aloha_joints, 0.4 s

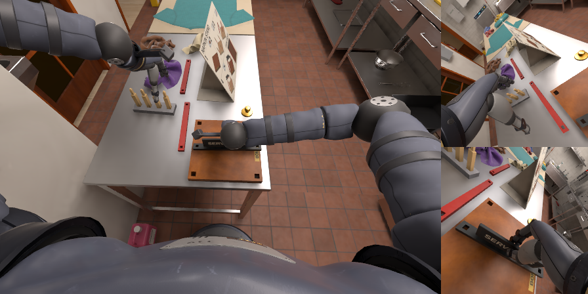R joints 73 16 -108 103 -150 75 -79, 485 15 84, 0 0 -100, 100 6 0, 4, tips 16 35 125, 25 54 126, 6 54 125, -10 43 56, -22 41 51. L joints -51 136 35 113 65 -41 80, 562 241 270, 0 0 -100, -100 -1 0, 96, tips 15 12 123, 21 -106 124, 4 -106 125, -13 -107 122, -28 -104 102. Torso joints 801. Base. Head 5 60. Camera 117 6 675, 50 4 -87, 9 -100 0
[-0.883, 2.378, 0.606, 1.964, 1.129, -0.720, 1.395, 1.00, 0.015, 0.012, 0.123, 0.021, -0.106, 0.124, 0.004, -0.106, 0.125, -0.013, -0.107, 0.122, -0.028, -0.104, 0.102, 1.280, 0.284, -1.893, 1.794, -2.621, 1.316, -1.387, 0.04, 0.016, 0.035, 0.125, 0.025, 0.054, 0.126, 0.006, 0.054, 0.125, -0.010, 0.043, 0.056, -0.022, 0.041, 0.051, 0.801, 0.000, 0.000, 0.000, 0.087, 1.047]

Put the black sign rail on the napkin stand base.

[-0.885, 2.379, 0.606, 1.959, 1.131, -0.718, 1.392, 1.00, 0.015, 0.012, 0.123, 0.021, -0.106, 0.124, 0.004, -0.106, 0.125, -0.013, -0.107, 0.122, -0.028, -0.104, 0.102, 1.258, 0.278, -1.908, 1.765, -2.645, 1.294, -1.381, 0.00, 0.018, 0.047, 0.122, 0.023, 0.047, 0.123, 0.006, 0.049, 0.123, -0.011, 0.042, 0.056, -0.022, 0.041, 0.051, 0.801, 0.000, 0.000, 0.000, 0.088, 1.047]
